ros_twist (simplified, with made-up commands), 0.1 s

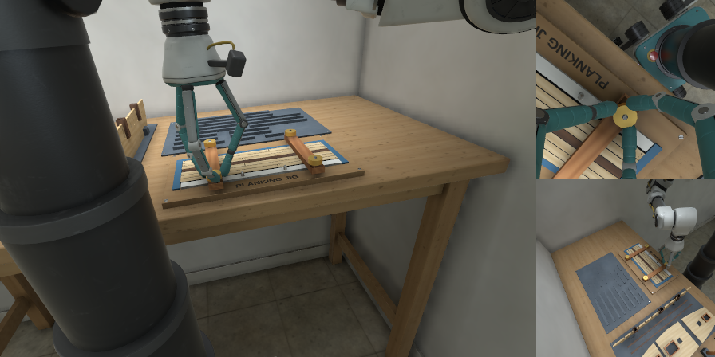R 196 -76 862, 0 -1 -100, -43 91 -1, 19, tips 0 -16 199, 15 -1 198, -11 11 198. Base. Camera -201 -196 1070, 87 6 -49, 4 -100 -6

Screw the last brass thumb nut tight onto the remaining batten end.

twist: {linear: {x: 0.005, y: 0.002, z: -0.009}, angular: {x: 0.01, y: 0.01, z: -0.21}}
gripper: {position: 0.004}
thumb: {thumb_x: 0.010, thumb_y: 0.008, thumb_z: -0.002}
index: {index_x: 0.000, index_y: 0.000, index_z: 0.000}
middle: {middle_x: -0.005, middle_y: -0.017, middle_z: -0.010}
cmd_vel: {linear: {x: 0.000, y: 0.000}, angular: {z: 0.00}}
